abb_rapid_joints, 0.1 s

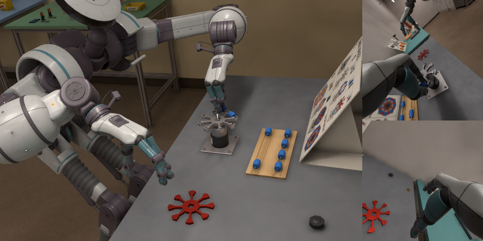R joints 65 85 -11 135 52 -77 55, 641 -417 201, 31 -12 -94, 94 -14 32, 119, tips 21 -14 152, 30 130 154, 6 130 155. L joints 118 58 -73 128 93 -56 -10, 598 68 123, 16 -9 -98, -20 97 -12, 6, tips 22 -39 153, 24 -75 155, 9 -56 79. Torso joints 285. Camera 1196 -1034 815, -49 71 -50, 85 50 -13
T_ROB_R: MoveAbsJ [65.3,84.7,-11.0,135.1,51.9,-76.6,54.8], vmax, fine, tool0;
T_ROB_R: g_MoveTo 119.0;
T_ROB_R: Set_thumb [21.4,-13.6,151.9];
T_ROB_R: Set_index [29.9,129.6,153.6];
T_ROB_R: Set_middle [5.8,130.3,154.5];
T_ROB_L: MoveAbsJ [118.0,58.1,-72.6,128.5,92.7,-56.3,-10.4], vmax, fine, tool0;
T_ROB_L: g_MoveTo 6.2;
T_ROB_L: Set_thumb [21.6,-38.9,153.3];
T_ROB_L: Set_index [23.7,-75.0,154.7];
T_ROB_L: Set_middle [9.1,-56.0,78.9];
Set_torso [285.4];

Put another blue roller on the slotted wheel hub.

T_ROB_R: MoveAbsJ [65.4,84.6,-11.0,135.1,51.8,-76.8,54.7], vmax, fine, tool0;
T_ROB_R: Set_thumb [21.2,-13.5,151.9];
T_ROB_R: Set_middle [5.7,130.2,154.5];
T_ROB_L: MoveAbsJ [117.4,57.6,-72.4,126.9,95.7,-56.9,-11.1], vmax, fine, tool0;
T_ROB_L: g_MoveTo 0.0;
T_ROB_L: Set_thumb [23.0,-47.9,151.2];
T_ROB_L: Set_index [24.7,-66.2,152.1];
T_ROB_L: Set_middle [9.1,-56.1,79.0];
